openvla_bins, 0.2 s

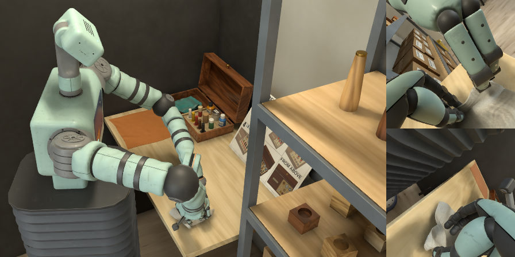R -23 316 1537, 20 71 67, -48 -53 70, 30, tips 12 18 105, 18 61 105, 3 61 105. L 30 319 1582, 0 81 59, -50 -51 70, 0, tips 12 -30 106, 18 -43 106, 2 -41 105. Base. Camera 1218, 0 -81 -59

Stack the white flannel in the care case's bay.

123 121 111 126 141 145 95 128 128 128 128 128 128 128 128 128 128 128 128 128 128 128 0 128 128 128 128 128 128 128 128 128 128 128 128
